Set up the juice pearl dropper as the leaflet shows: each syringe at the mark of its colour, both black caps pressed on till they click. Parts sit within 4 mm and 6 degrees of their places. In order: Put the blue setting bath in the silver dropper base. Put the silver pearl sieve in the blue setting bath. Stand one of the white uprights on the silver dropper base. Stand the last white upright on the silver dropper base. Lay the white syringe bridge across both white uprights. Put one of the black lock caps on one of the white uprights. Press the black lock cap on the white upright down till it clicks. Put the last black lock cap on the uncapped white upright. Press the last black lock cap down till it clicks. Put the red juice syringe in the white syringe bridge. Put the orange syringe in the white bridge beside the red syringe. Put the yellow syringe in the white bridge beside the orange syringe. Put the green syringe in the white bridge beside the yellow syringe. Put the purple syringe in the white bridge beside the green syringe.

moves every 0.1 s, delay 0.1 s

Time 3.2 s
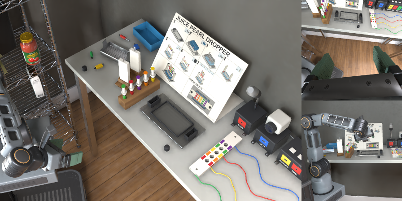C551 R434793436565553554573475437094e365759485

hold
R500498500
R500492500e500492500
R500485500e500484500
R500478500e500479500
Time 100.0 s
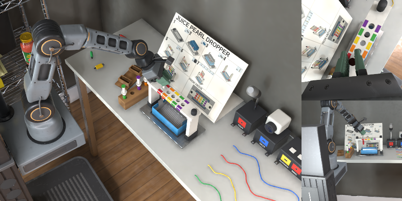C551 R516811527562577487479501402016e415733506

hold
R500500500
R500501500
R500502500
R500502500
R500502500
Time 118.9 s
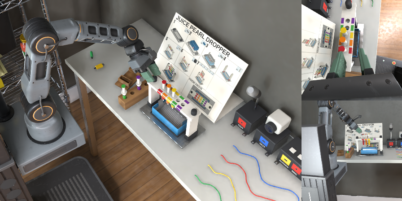C551 R501804527555574462443500418032e409732507

R453512521500495501500
R454515521501495500500
R454518520501495500500
R457522518500495501500
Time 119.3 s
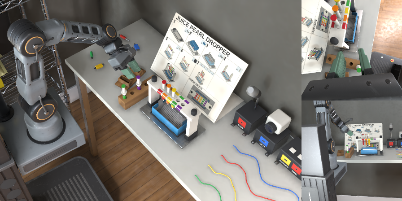C551 R482809536558574467450501414032e399730503

R461528516500496501500
R473530511500497501500
R488528504
R499521500500499500500
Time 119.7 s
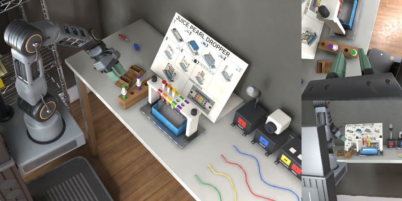C551 R468820541559575470455500411032e397730503

R501511499
hold
hold
hold
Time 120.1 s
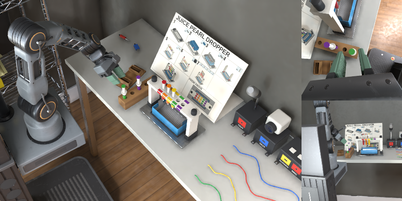C551 R468824541560575470455500411032e399730506

R508508497500500501500
R514516495
R516519494
R512516495
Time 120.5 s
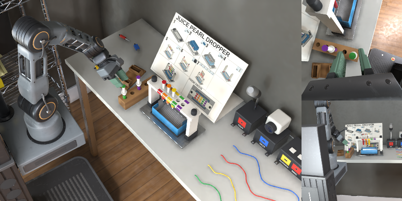C551 R472828540559575470455500411032e402731509

R506509497
R502503499
hold
hold
R500500500500500500468
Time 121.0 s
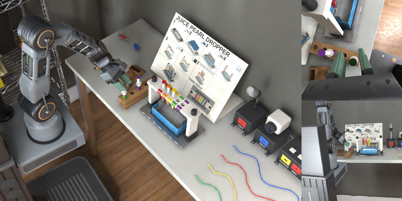C551 R474832538559575470455500411032e406732511

hold
hold
hold
hold
hold
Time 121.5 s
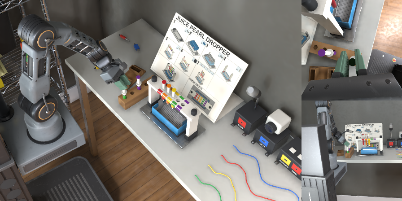C551 R474832538559575470455500411017e406732511

R500498500
R500489500
R499479500
R499473500
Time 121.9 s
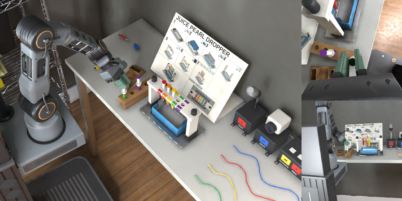C551 R474829539559575470455500411016e405732510

R499470500
R501465499500501501500
R504461496501502501500
R512457489501503500500
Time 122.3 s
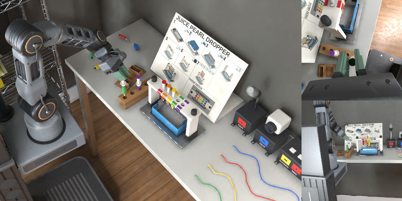C551 R474815538558576470455500411016e398730503

R521456481500505500500
R529460475500506501500
R535467471500506501500
R539474469500506500500
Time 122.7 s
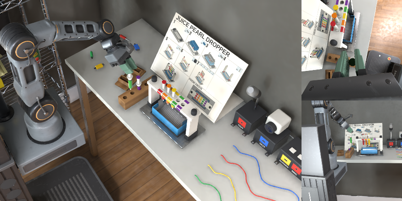C551 R483798530555577467448500414016e393730498

R542479467500506500500
R544483468500506500500
R546487468500506500500
R548492471500505500500
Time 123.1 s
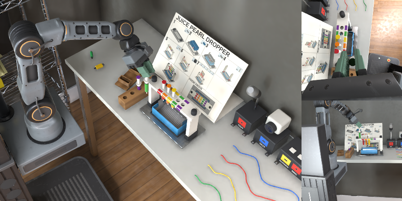C551 R501789516551577462441500419016e399730501

R548497475500504500500
R541501484500503500500
R532504492
R517504498
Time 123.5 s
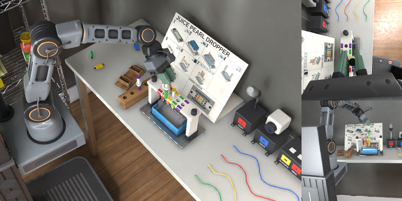C551 R519788507548578460436499423016e414733504

R506503500
hold
hold
hold
hold
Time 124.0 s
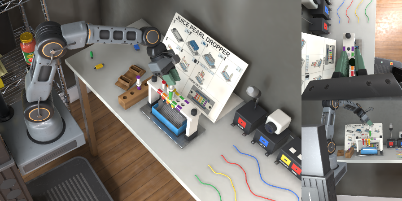C551 R522789507549577460437500423016e418734504

R508500504
R515500507
R520503508
R518505508
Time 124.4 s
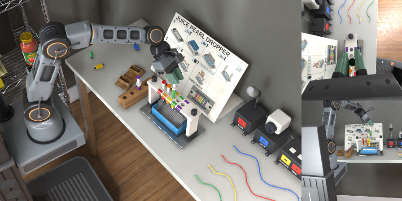C551 R526789509548578460437499423016e421735505

R511510505
R504515502
R500518500
R500520500
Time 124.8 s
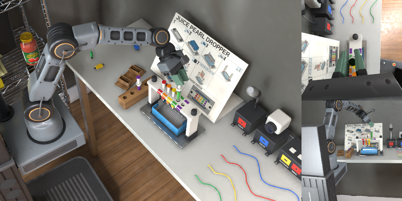C551 R530794510549577460437499423016e426738507

R500524500
R500527500
R500528500
R499525500
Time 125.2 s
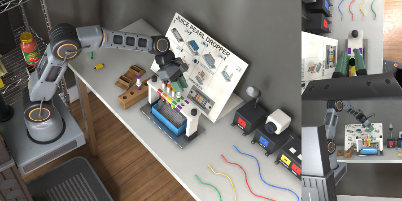C551 R530804510549578460437499423016e428739508

R499519500
R500512500
R500506500
hold
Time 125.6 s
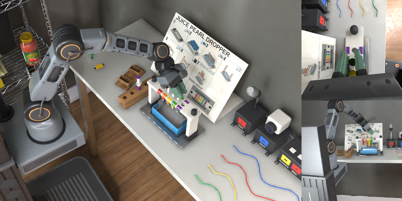C551 R530811510549578460437500423016e430740509

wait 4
R500501500
R500502500
R500503500
hold
R500500500
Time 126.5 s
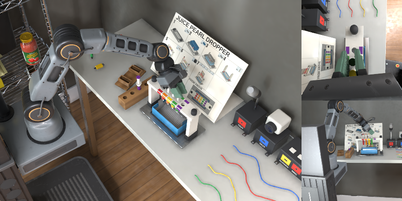C551 R530811510549577460437500423016e431740509

hold
hold
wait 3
R501500500500500500516
hold
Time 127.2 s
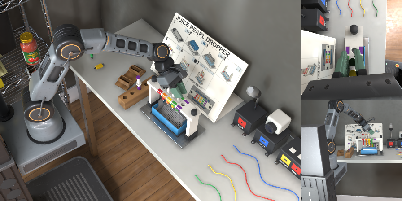C551 R530811510549578460437500423016e431740509

hold
hold
hold
hold
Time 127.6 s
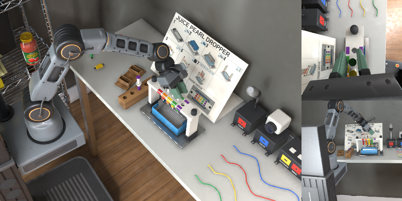C551 R530811510549578460437500423029e431740509

hold
hold
R498496501
R495485503
R488477510
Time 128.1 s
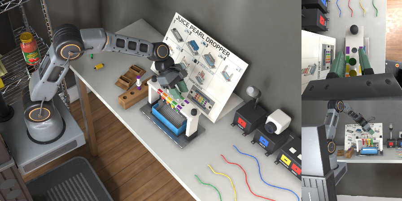C551 R530810511549578460437499423032e430740509

R476479521499498499500
R466488530499497499500
R461496534499496499500
R461502534499495499500
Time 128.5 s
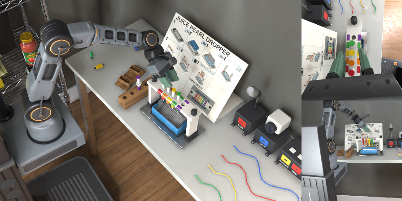C551 R519803520551576461439500421032e422736509

R461506534499494499500
R461509535499495499500
R462511535499495499500
R463514535499495499500
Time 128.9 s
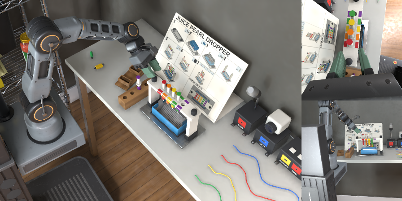C551 R502805535556575464446500416032e412733510

R463517534499494499500
R465521533499495499500
R469527531500496499500
R478530524500496499500
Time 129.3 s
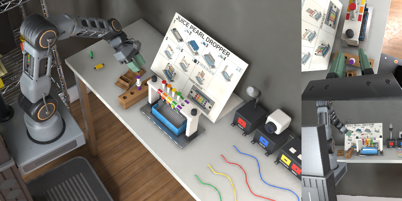C551 R487813549560573467452500412032e408732512

R491529513
R500522504
R503512500
hold
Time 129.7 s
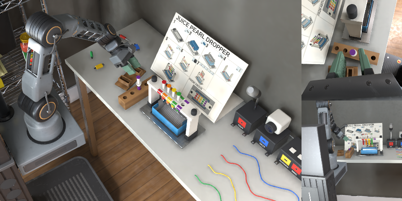C551 R484824554561573469455500411032e410735519

hold
hold
R506508497
R512516495
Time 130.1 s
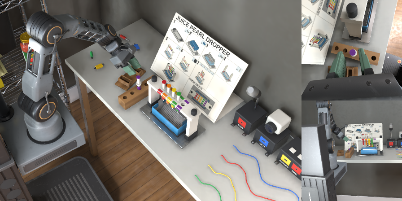C551 R484824554561573469455500411032e411735519

R514520494
R511517494500499500500
R506510496
hold
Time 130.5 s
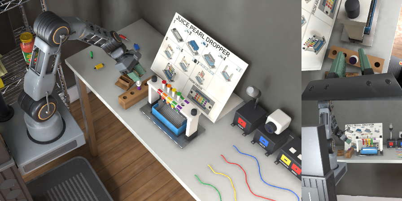C551 R489831551561573469455500411032e416737522

hold
hold
R500500500500500500468
hold
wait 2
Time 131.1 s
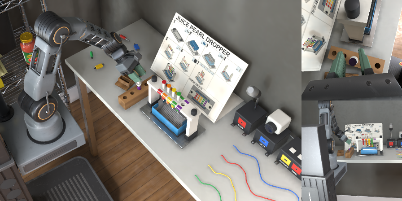C551 R489832551561573469455500411031e416737522

hold
hold
R500494500
R499484500
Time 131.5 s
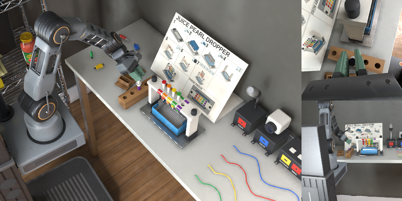C551 R489832551561573469455500411016e416737522

R499475500
R499471501
R499468499
R499462494500501501500
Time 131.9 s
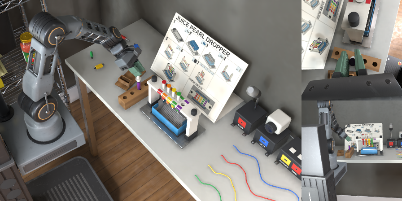C551 R489823551561573469455500410016e412735518

R500458485500503501500
R501458473500504501500
R503462463500504500500
R506467455500505500500
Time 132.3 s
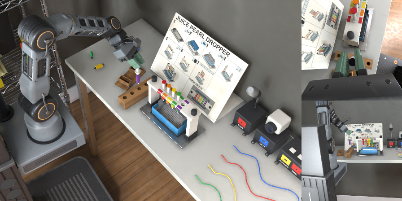C551 R489806545560573468453500412016e405731509

R511472453500506501500
R517476453500506501500
R523479454500505501500
R530482456500505500500
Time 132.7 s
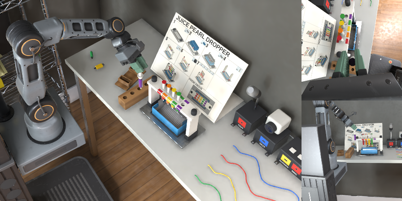C551 R493794526556574463446499416016e398730501

R537486461500505500500
R543490466500505500500
R548494473500505500500
R552497479500504500500
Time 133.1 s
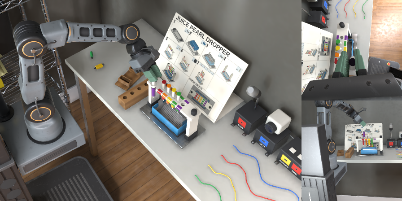C551 R507787509553575460440499420016e404730501

R548502487500503500500
R539506494
R525506499
R511504501
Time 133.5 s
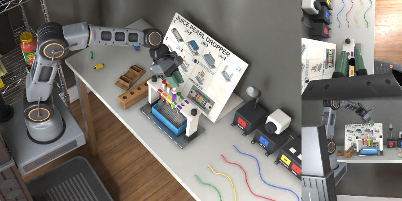C551 R526787502550576458436499423016e420735504

hold
R500500501500500500500
hold
hold
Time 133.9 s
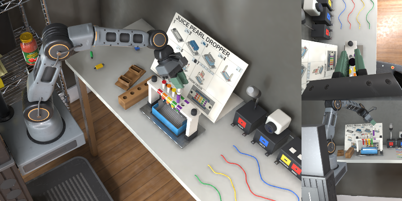C551 R529788503550575458436499423016e423736505

R506501503
R511501505
R514504506
R512507505
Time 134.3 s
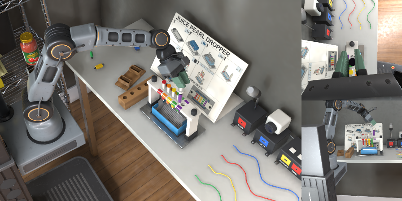C551 R532788504550575458436499423016e425737505

R507511503
R502516501
R500518500
R500521500
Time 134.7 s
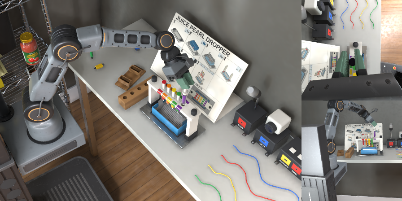C551 R535793505550575458436499423016e429739507

R500525500
R499527500
R499527500
R500525500
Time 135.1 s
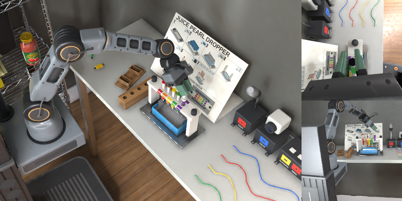C551 R535803505550575458436499423016e431740507

R500520500
R500512500
R499506500
R500502500
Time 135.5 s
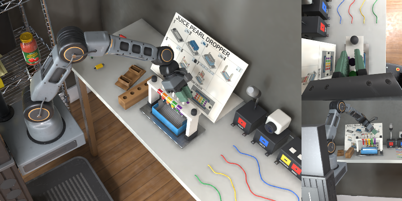C551 R535811505550575458436499423016e434742508

hold
hold
R500501500500500500516
hold
hold
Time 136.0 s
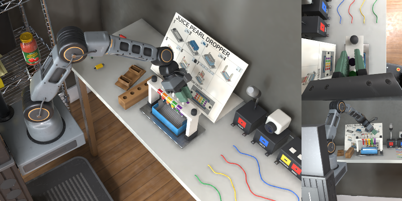C551 R535811505551575458436500423016e434742508

hold
hold
hold
R499493501
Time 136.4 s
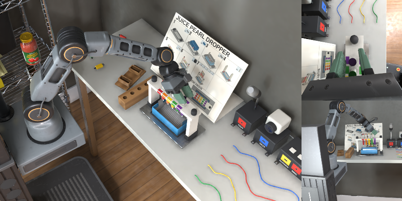C551 R535812505551575458436499423032e434742508

R496479504
R489467510
R481460517
R472464524
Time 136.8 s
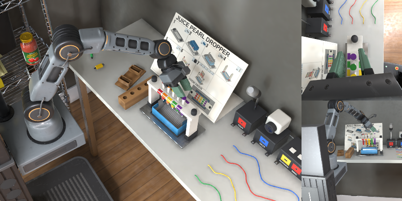C551 R532802508551575458436499423032e430740508

R465473529
R465483529
R471490524
R482495515
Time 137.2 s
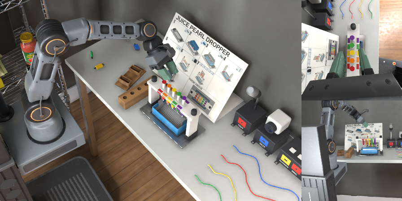C551 R518792519551575458436500423032e418735508

R492499506
hold
hold
hold
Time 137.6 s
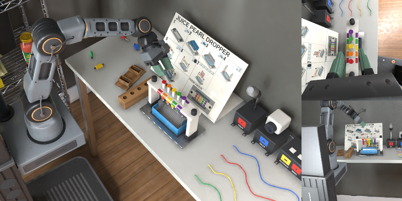C551 R515791522551575458436500423032e415734508

hold
hold
hold
hold
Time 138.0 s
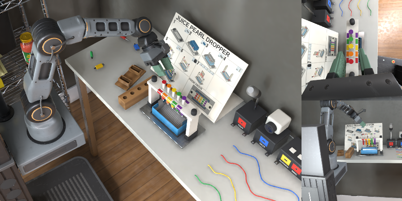C551 R515791522551575458436499423032e415734508

hold
hold
hold
hold
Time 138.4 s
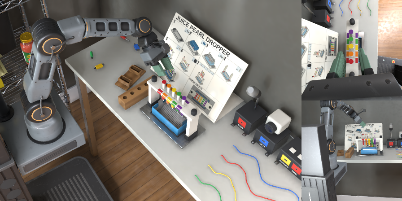C551 R515791522551575458436499423032e415734508

done
